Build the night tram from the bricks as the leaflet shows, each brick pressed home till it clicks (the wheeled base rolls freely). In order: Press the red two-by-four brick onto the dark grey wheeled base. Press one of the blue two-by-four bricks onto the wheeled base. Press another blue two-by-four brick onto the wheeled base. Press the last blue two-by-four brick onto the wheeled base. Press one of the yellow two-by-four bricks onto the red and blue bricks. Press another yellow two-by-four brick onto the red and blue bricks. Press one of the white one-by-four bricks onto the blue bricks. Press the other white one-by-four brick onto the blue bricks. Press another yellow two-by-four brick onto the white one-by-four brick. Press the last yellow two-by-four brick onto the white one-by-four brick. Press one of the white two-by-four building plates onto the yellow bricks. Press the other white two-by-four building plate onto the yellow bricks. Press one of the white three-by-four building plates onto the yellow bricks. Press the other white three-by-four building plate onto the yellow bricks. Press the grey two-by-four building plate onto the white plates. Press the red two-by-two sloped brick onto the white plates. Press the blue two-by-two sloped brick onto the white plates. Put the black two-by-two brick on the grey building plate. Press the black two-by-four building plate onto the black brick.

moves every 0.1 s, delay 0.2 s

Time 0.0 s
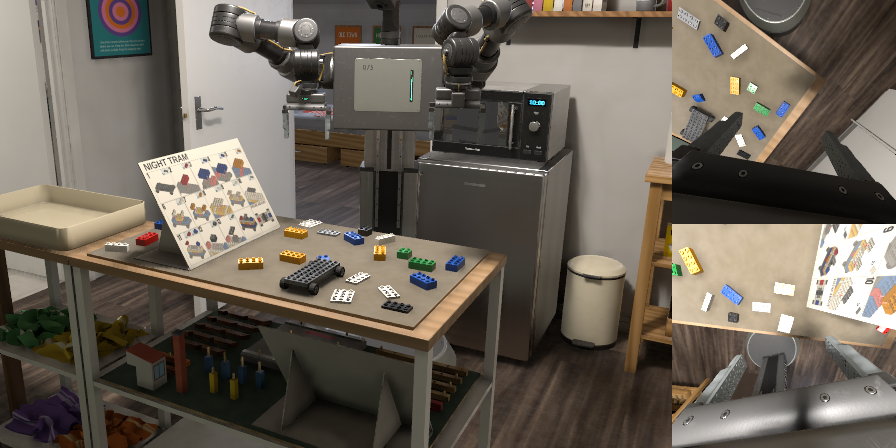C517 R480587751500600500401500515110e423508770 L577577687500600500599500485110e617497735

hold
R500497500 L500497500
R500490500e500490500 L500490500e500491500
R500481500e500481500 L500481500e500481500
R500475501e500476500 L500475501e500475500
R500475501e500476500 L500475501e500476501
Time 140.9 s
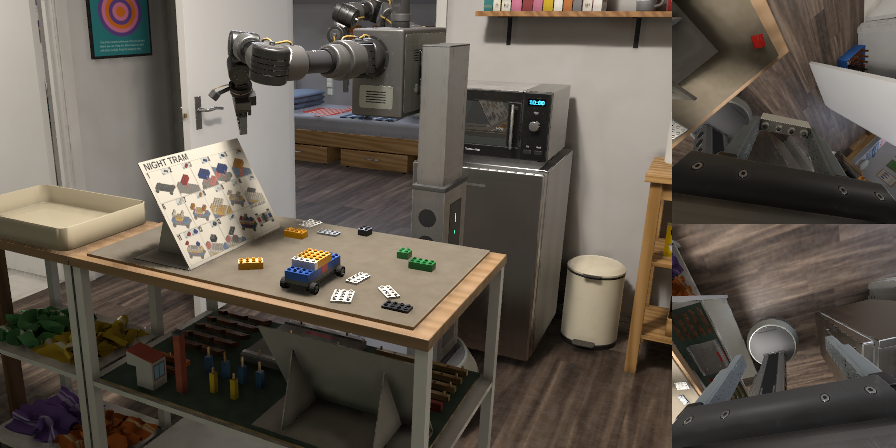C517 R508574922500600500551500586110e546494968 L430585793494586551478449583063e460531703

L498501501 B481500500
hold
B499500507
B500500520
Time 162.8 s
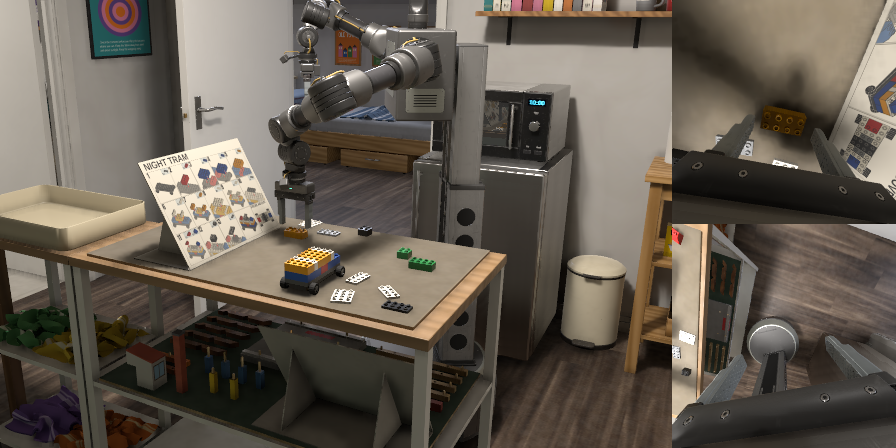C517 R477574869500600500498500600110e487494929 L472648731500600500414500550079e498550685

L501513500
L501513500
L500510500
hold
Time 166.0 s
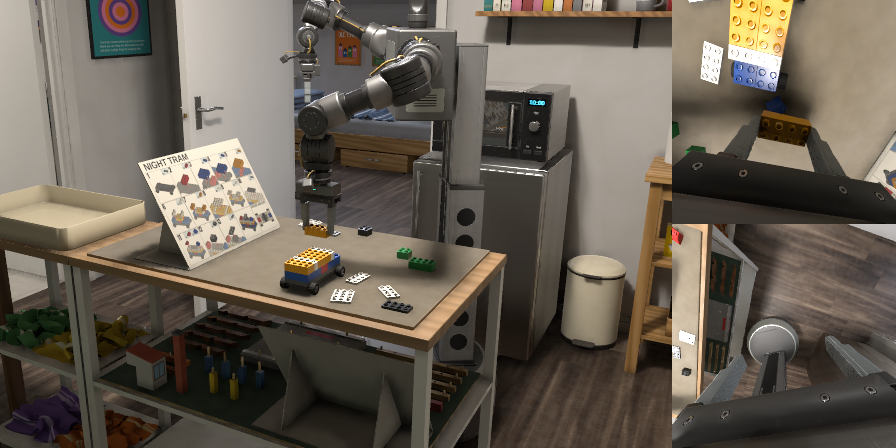C517 R477574869500600500498500600110e487494929 L490634671500600501413500549063e543537659

L506500479
L504500487
L502499493
hold
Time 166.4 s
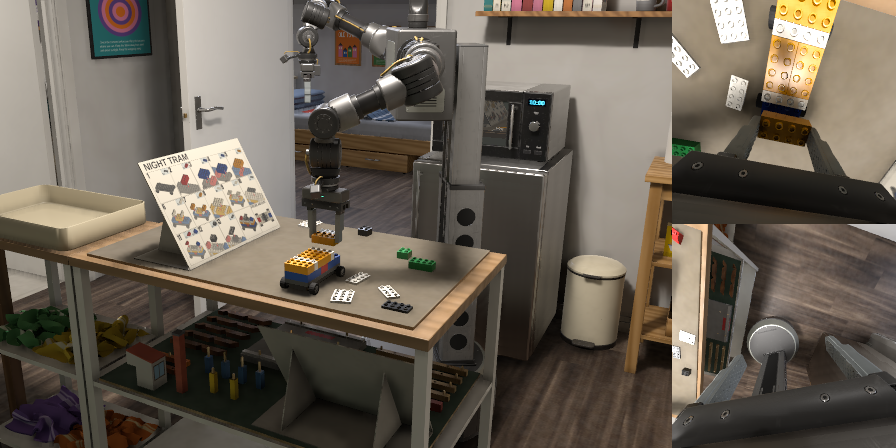C517 R477574869500600500498500600110e487494929 L494635657500600500413500549063e548537658

hold
hold
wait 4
L500506501
L500511501
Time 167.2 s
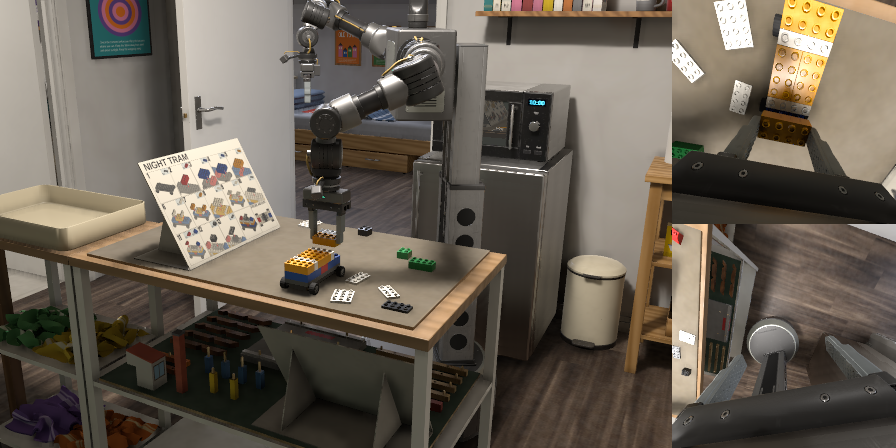C517 R477574869500600500498500600110e487494929 L495634655500600500413500549063e548536658

L500514500
L499512499
L499509499
L499506500
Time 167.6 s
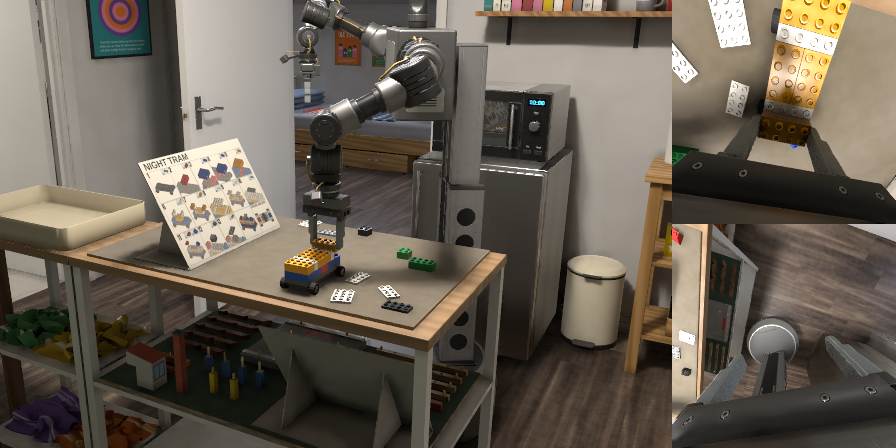C517 R477574869500600500498500600110e487494929 L495639656500600500413500549063e547537659

L501503499
L503501498
L502501498
L501502500
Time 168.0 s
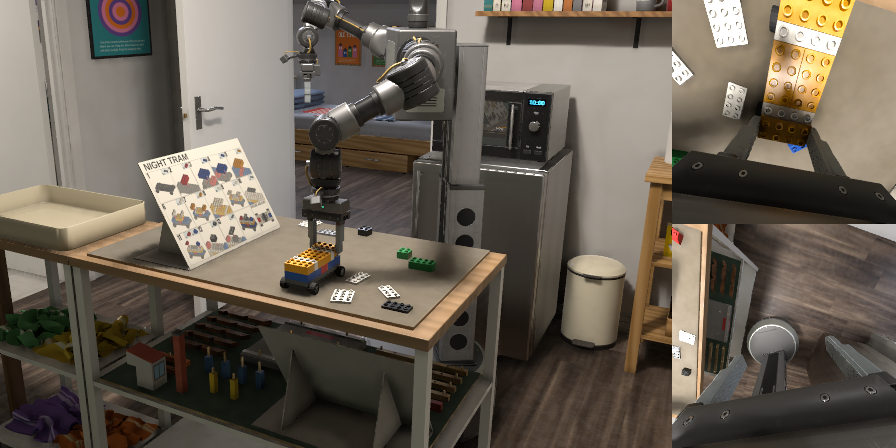C517 R477574869500600500498500600110e487494929 L495641655500600500413500549063e546538659

L499504501
L499507501
L499510500e494500501
L499513500
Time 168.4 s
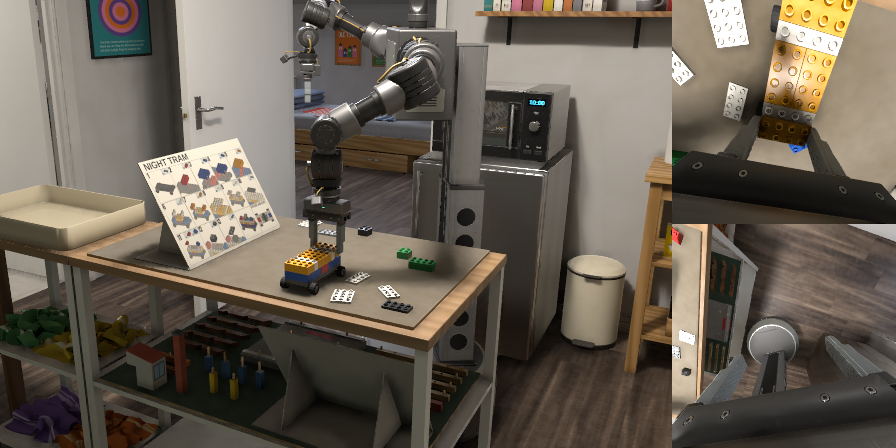C517 R477574869500600500498500600110e487494929 L495641655500600499413500549063e546538659

hold
hold
L499504499
L499500500
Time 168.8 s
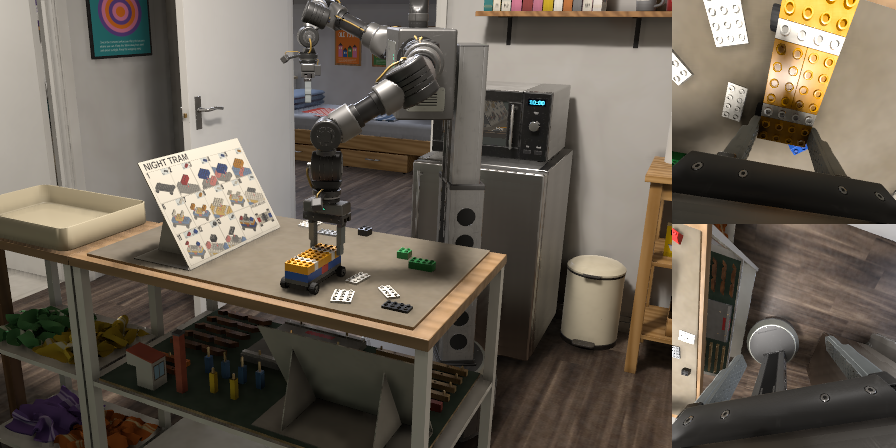C517 R478574870500600500498500600110e486494929 L495642655500600499413500549063e545538659

L499499500
hold
hold
hold
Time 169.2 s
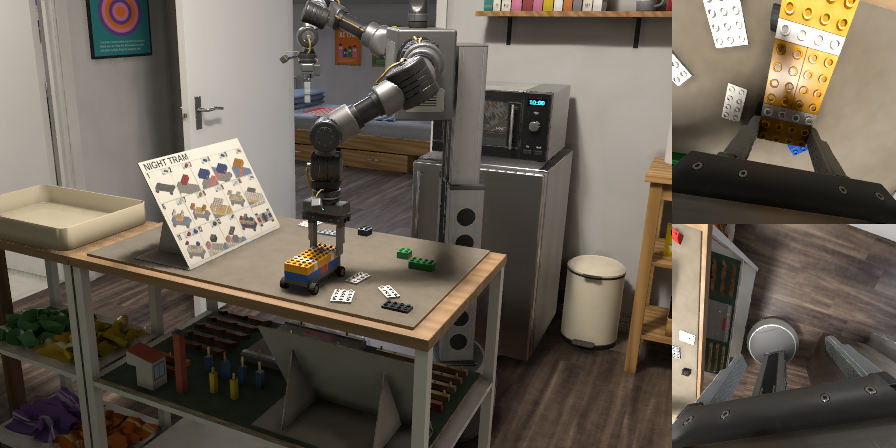C517 R477574869500600500498500600110e487494929 L495642655500600499413500548063e545538659

hold
hold
L500500500500500500510
L500499500501500500509
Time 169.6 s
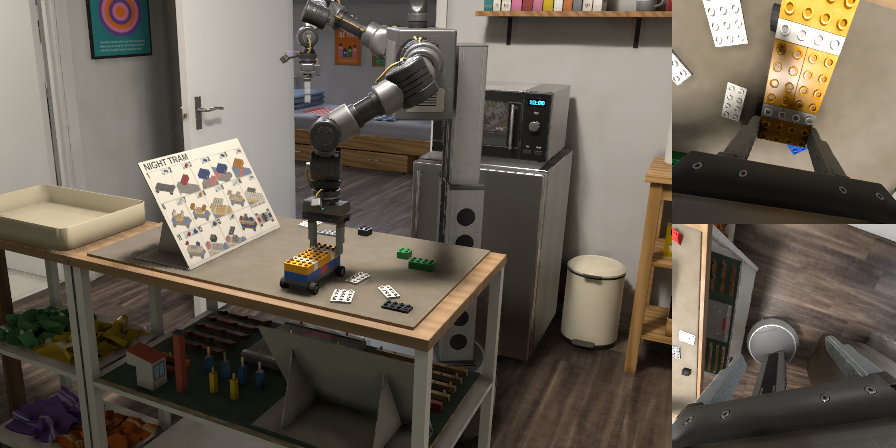C517 R477574869500600500498500600110e487494929 L495642655500600500413500548063e545538659

hold
hold
L500500501500500500500
hold
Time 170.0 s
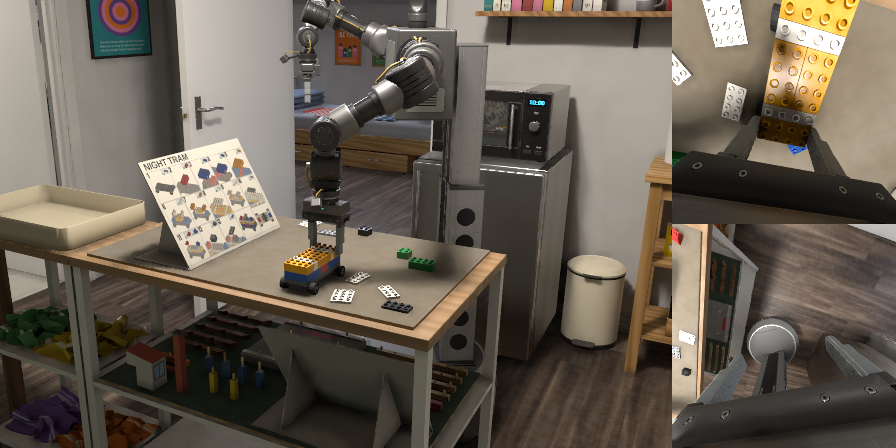C517 R477574869500600500498500600110e487494929 L494642655500600500412500548064e545538659

hold
L500497500
L500493500
L501486500
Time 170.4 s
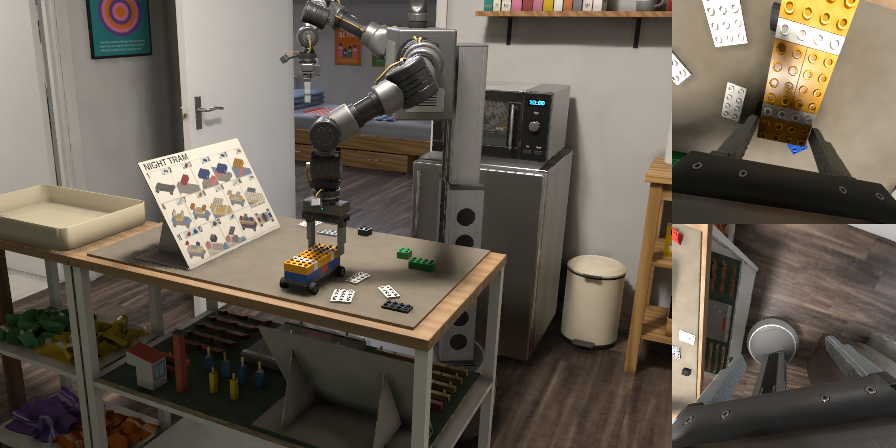C517 R477574869500600500498500600110e487494929 L494642655500600500412500548072e545538659

L502480499
L505480497500501500500
L509485495500502500465
L516493492500503500500
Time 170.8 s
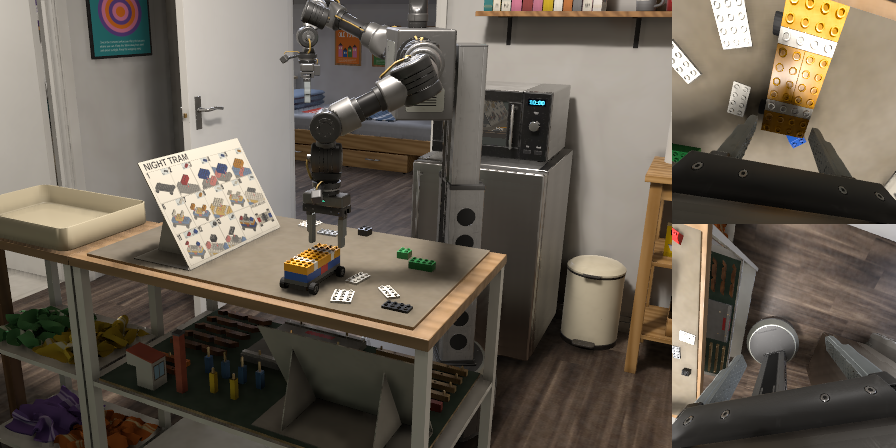C517 R477574869500600500498500600110e487494929 L495636655500600500413500548072e547537659

L523498489500504500500
L529502486500505500500
L531507484500506500500
L528514486500505500500
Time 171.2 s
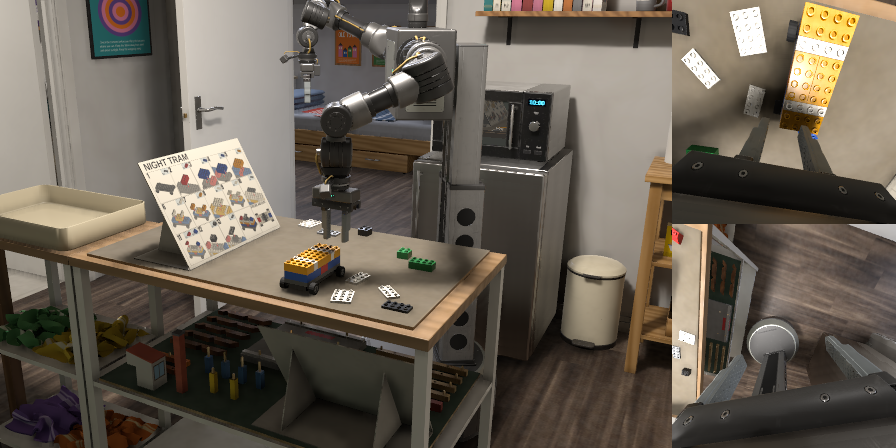C517 R477574869500600500498500600110e487494929 L502633651500600500415500553036e554535658

L524522488500504500500
L516526492500503500500
L509527495
L503522498500501500500
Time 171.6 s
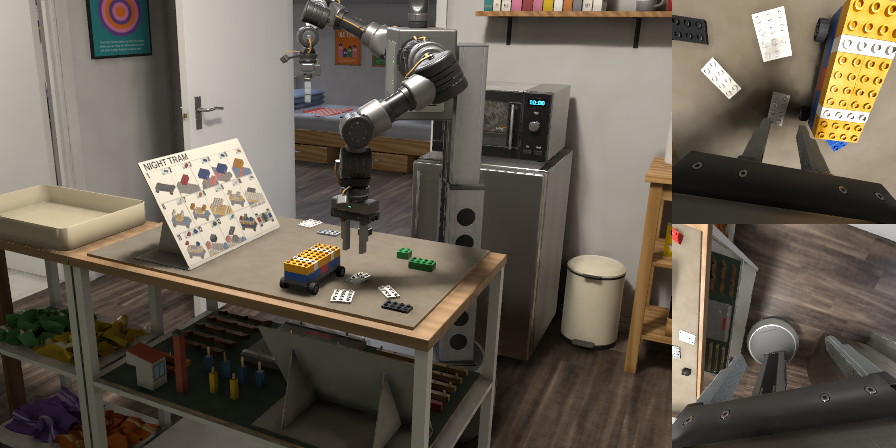C517 R477574869500600500498500600110e487494929 L513641645500600500419500559037e561535657

L502515500
L501508501
hold
hold
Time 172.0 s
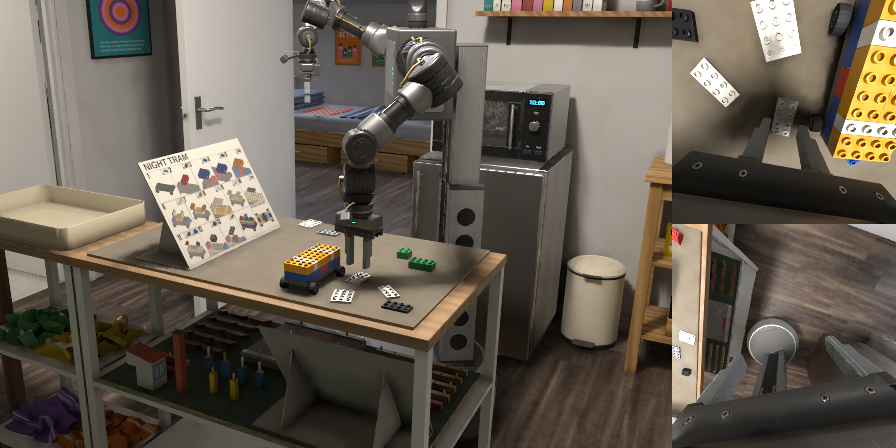C517 R477574869500600500498500600110e487494929 L514648645500600500420500559037e558536657

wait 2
L500503499
L500506499
L501510499500501500500
L501512500
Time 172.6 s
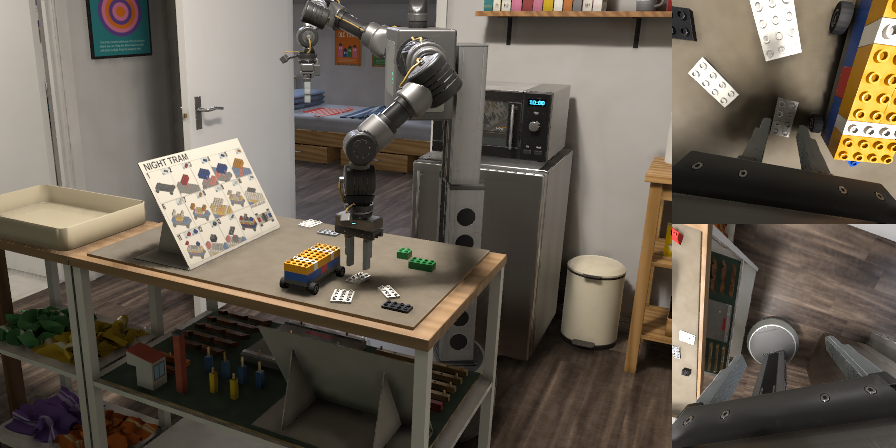C517 R477574869500600500498500600110e487494929 L514648645500600500419500559037e558537657

L500511500
L500509501
L500506500
L500503500
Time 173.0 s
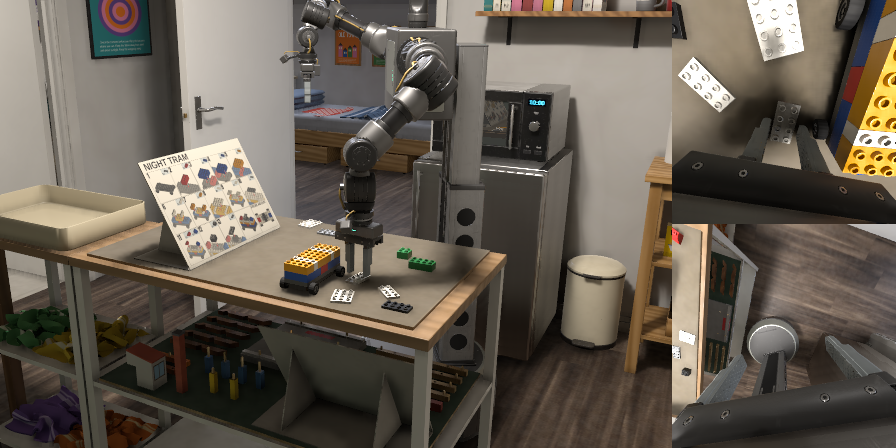C517 R477574869500600500498500600110e487494929 L514653645500600500420500560037e555539658

L500501500
hold
L500500501500500500478
hold
hold
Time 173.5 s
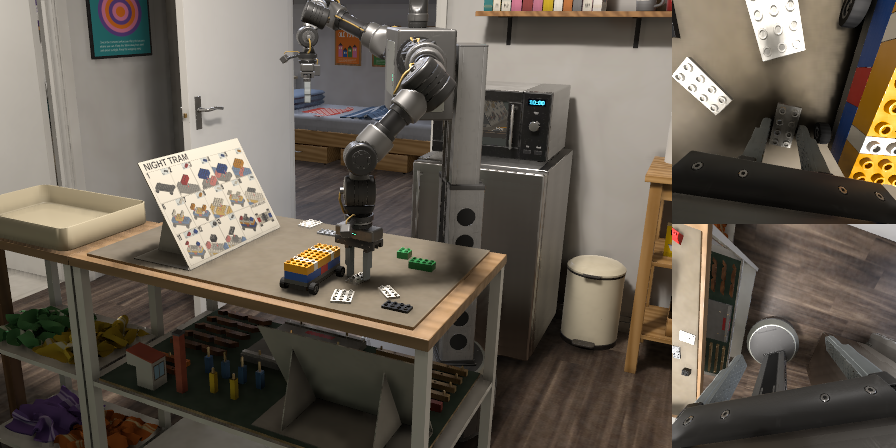C517 R477574869500600500498500600110e487494929 L514654645500600500420500560037e554539658

hold
hold
hold
hold
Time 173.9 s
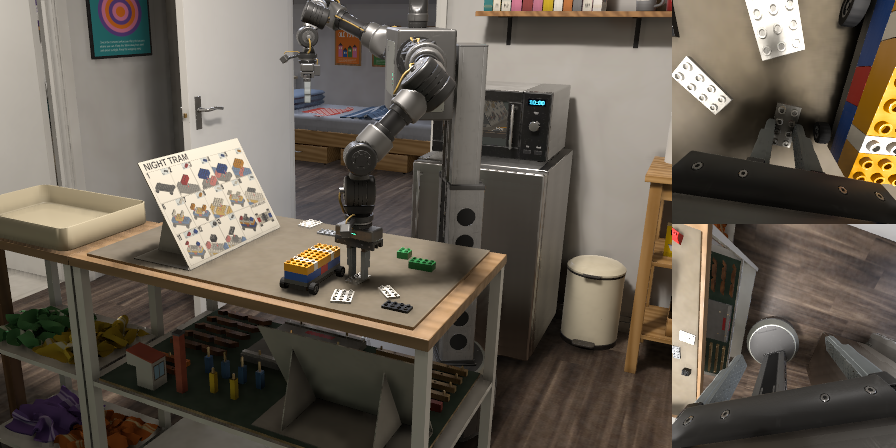C517 R477574869500600500498500600110e487494929 L514654645500600500420500560025e554539658

hold
L500494500
L500487500
L496475499
L492465499500499500500
L482458499500497500500
L473456499500496499500
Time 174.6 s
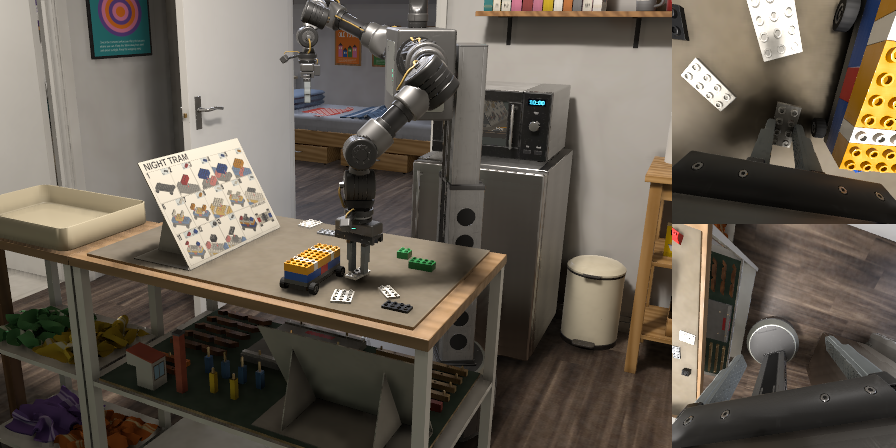C517 R477574869500600500498500600110e487494929 L513647644500600500420500560025e558536657

L462461498500496499500
L455472498500495499500
Re501500500 L453485498500494500500e458500505
L457495498500495500500
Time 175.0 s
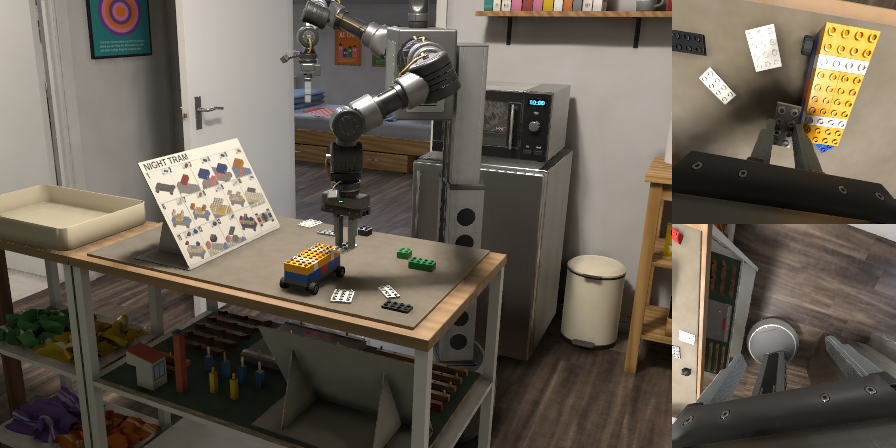C517 R478574869500600500498500600110e487494929 L504633644500600500417500556025e556535657

L466500497499496500500
L477506498
L487510499500498500500
L494512500
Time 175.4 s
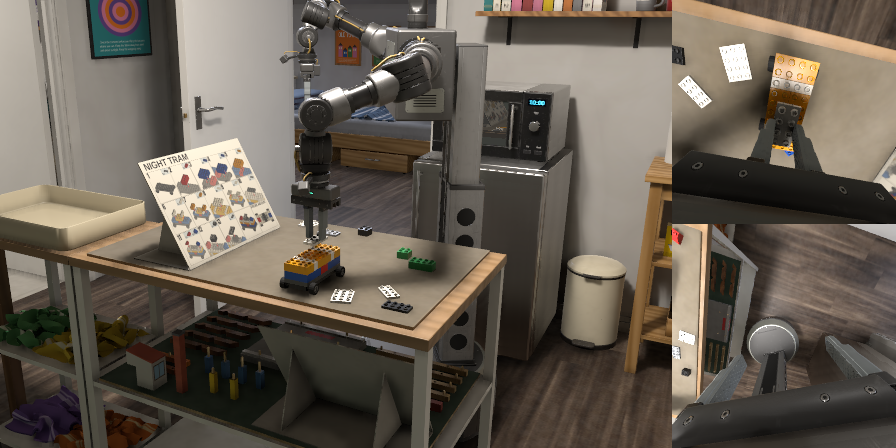C517 R477574869500600500498500600110e487494929 L487629643500600500414500550025e540535660

L498510500
L499506500
L500503500
hold
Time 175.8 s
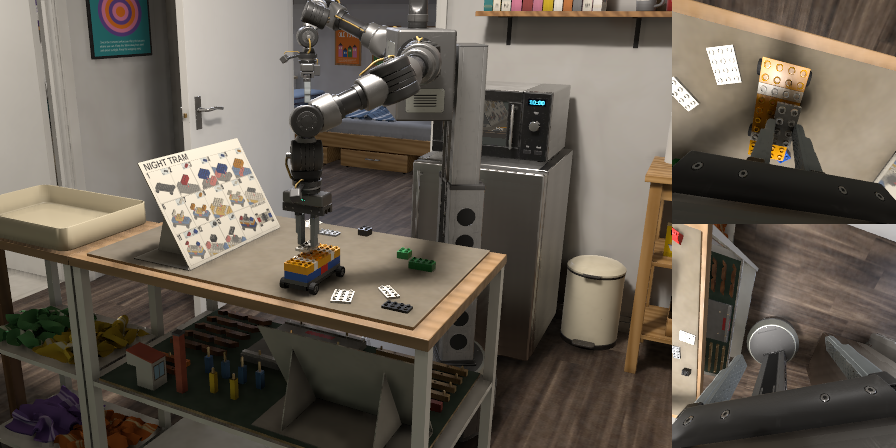C517 R477574869500600500498500600110e487494929 L483633643500600500413500549025e535537662

hold
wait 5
L500502501
L499505501500501500500
L499506501
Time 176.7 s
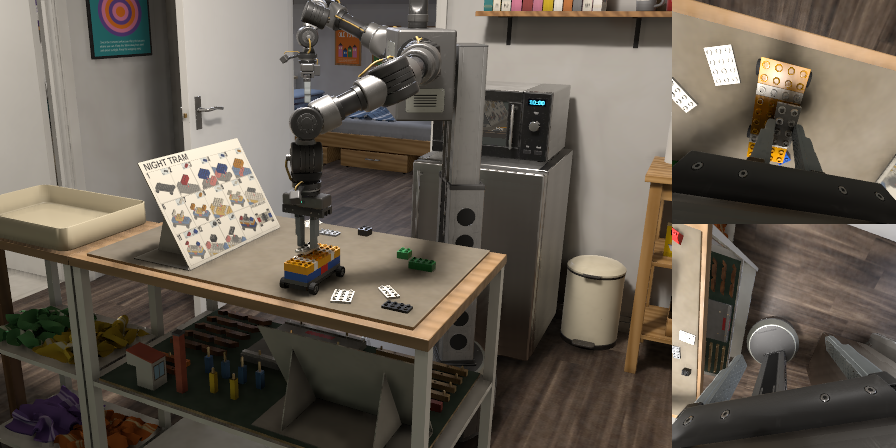C517 R477574869500600500498500600110e487494929 L483634643500600500413500549025e534538662

L500504501
L502502499
L504501498
L503502498
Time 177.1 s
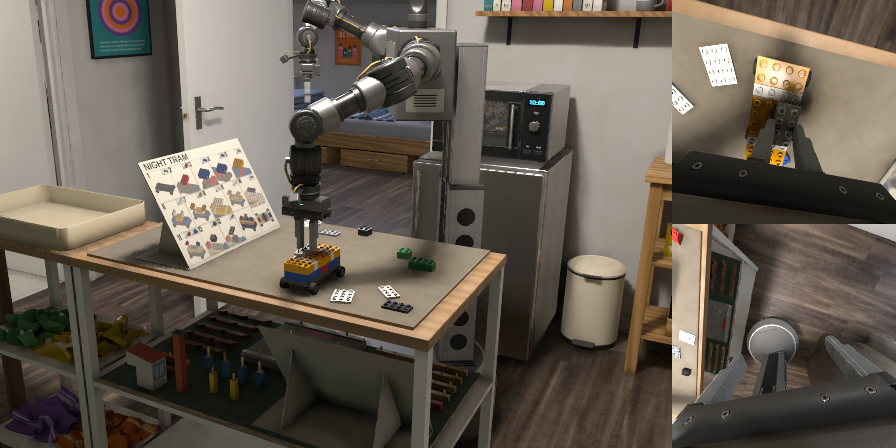C517 R477574869500600500498500600110e487494929 L483636643500600500413500550025e534538662

L501502500
L499504500
L499508501
L499511501
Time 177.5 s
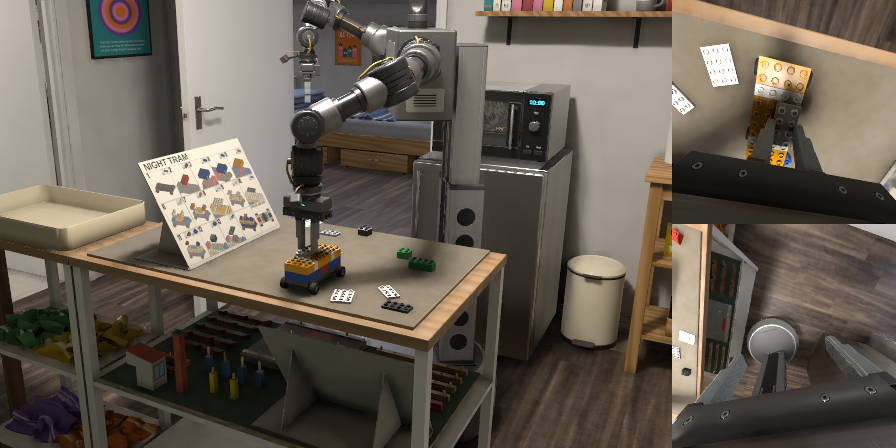C517 R477574869500600500498500600110e487494929 L483636643500600500413500550025e534538662

L499513500
hold
hold
L498505499
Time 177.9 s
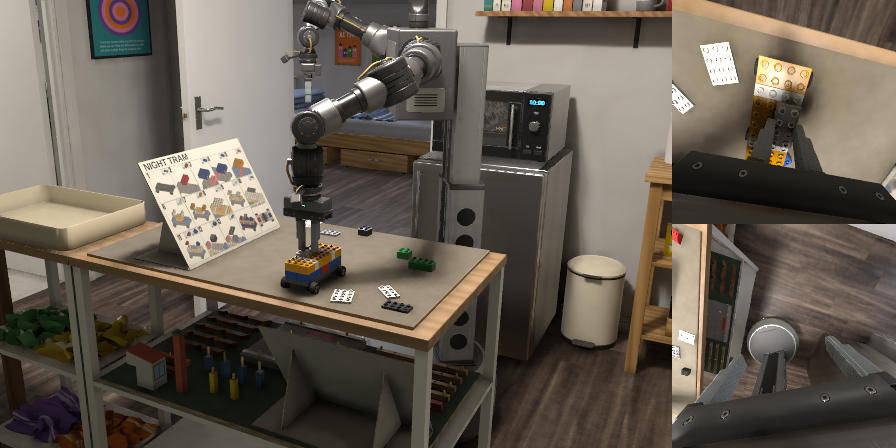C517 R478574870500600500498500600110e487494928 L484637644500600500413500549025e533539662

L499500499
L499499500
hold
hold
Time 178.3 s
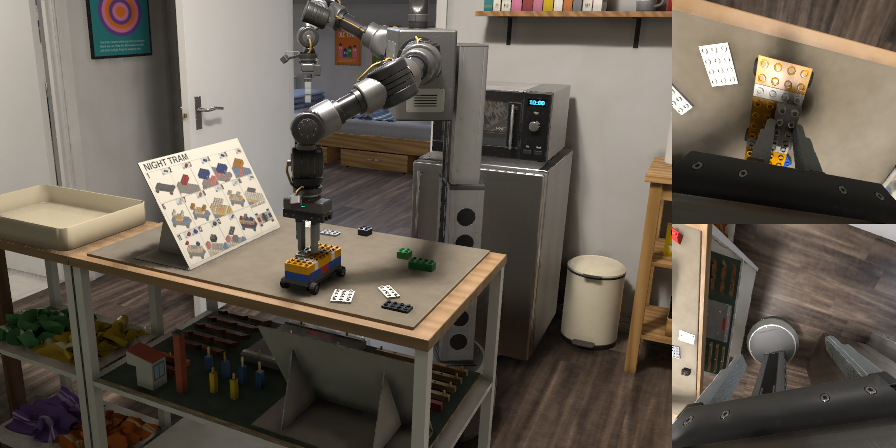C517 R477574869500600500498500600110e487494929 L483637643500600500413500549025e534539662

hold
hold
hold
hold
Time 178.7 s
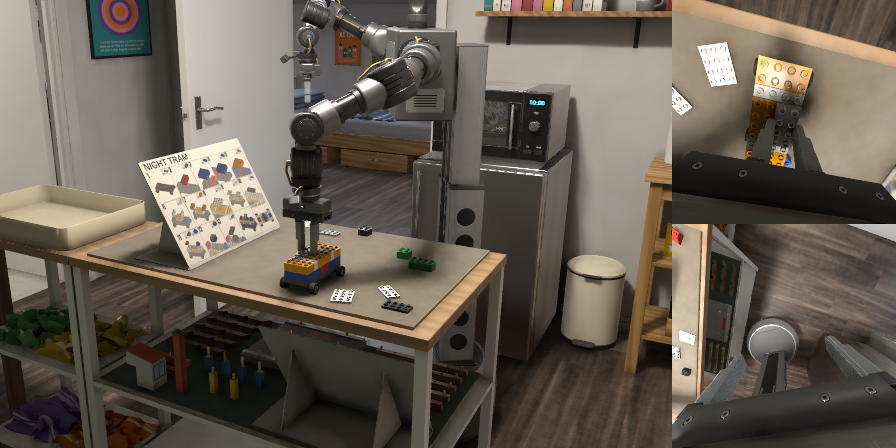C517 R477574869500600500498500600110e487494929 L483637644500600500413500550025e534539662

L500499500
hold
hold
L501499500500500500510
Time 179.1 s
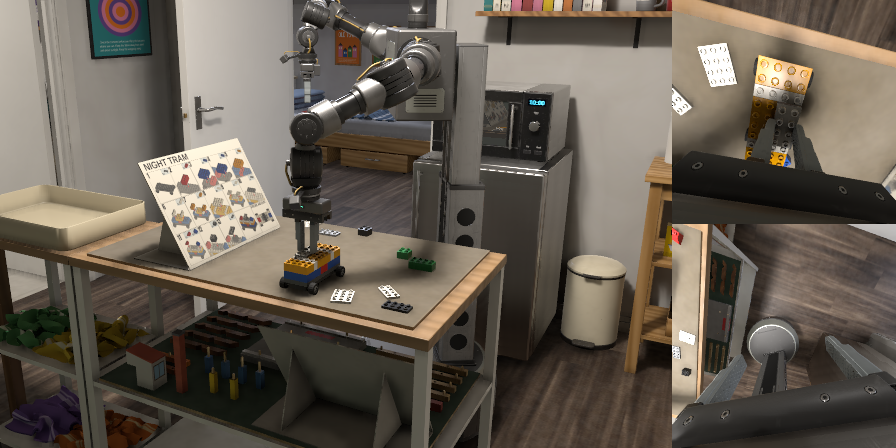C517 R477574869500600500498500600110e487494929 L483637643500600500413500550025e534539662

L501499500500500500507
hold
L500499500
L500498500
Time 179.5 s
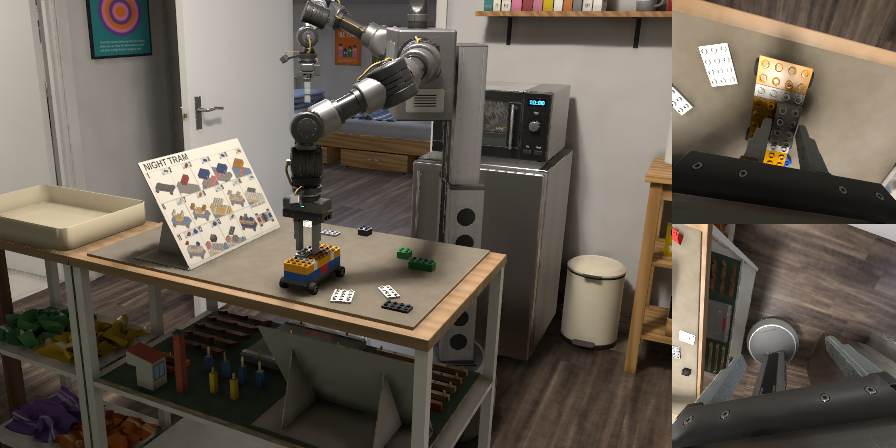C517 R477574869500600500498500600110e487494929 L483637643500600500413500550032e534539662

L500495500
L500491500
L502486500500501500500
L507487498500503500540
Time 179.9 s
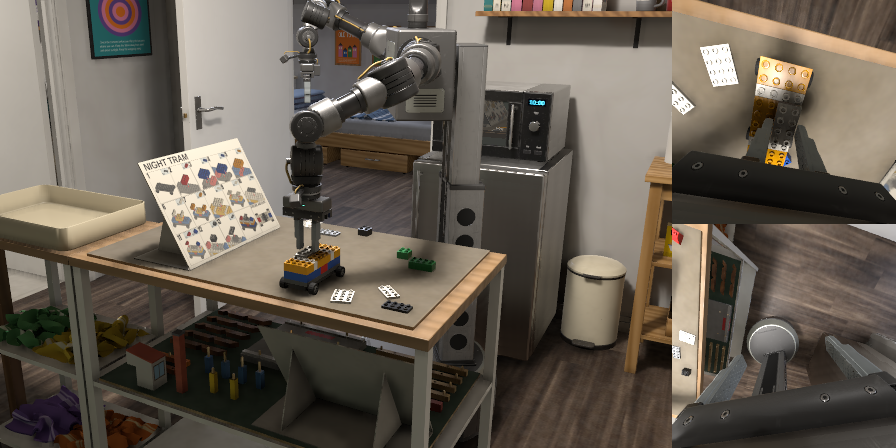C517 R477574869500600500498500600110e487494929 L483636643500600500413500550032e534538662

L514492495500506500500
L524497490500511500500
L534499486500516500500
L545500481500520500500
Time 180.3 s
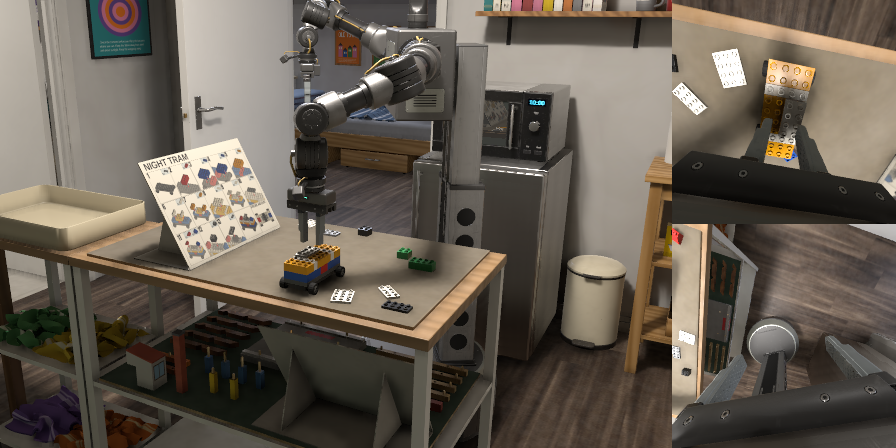C517 R477574869500600500498500600110e487494929 L487631642500600500416500555041e538537661

L554500478500524500500
L559503476500527500500
L559508477500527500500
L554516479500525500500
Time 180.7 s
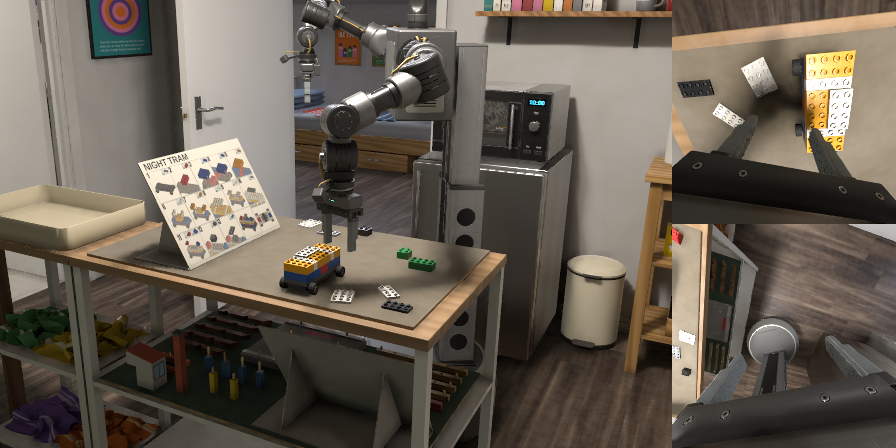C517 R477574869500600500498500600110e487494929 L506631634500600500436500577072e552535658

L546524481500521500500
L535528485500517500500
L524528490500512500500
L515523494500507500500
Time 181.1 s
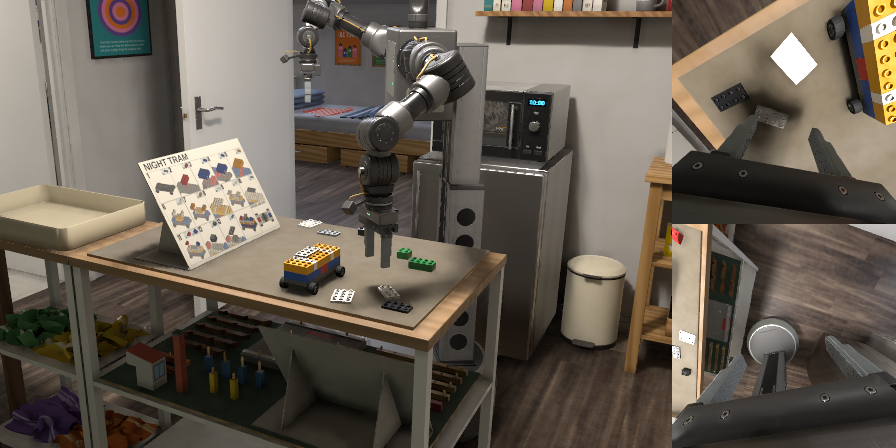C517 R477574869500600500498500600110e487494929 L526639625500600500464500593072e565535657

L507515498
L502508500
L501503500
hold
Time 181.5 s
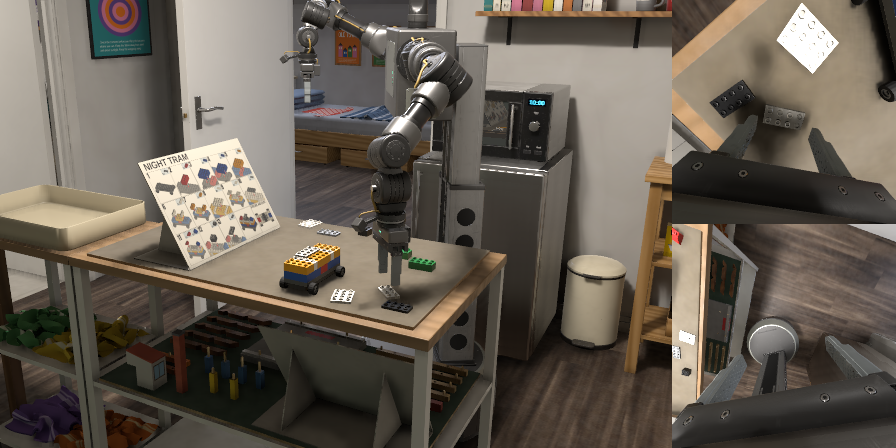C517 R477574869500600500498500600110e487494929 L531647623500600500473500596072e564536657

L500500500
hold
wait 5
L500503500
L500506500
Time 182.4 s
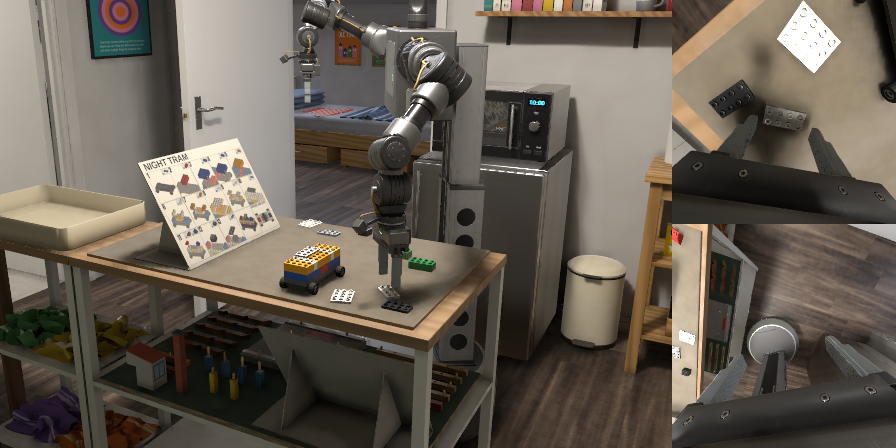C517 R477574869500600500498500600110e487494929 L531648623500600500473500596072e563536657

L500510500
L500512501
L500512501
L500509500
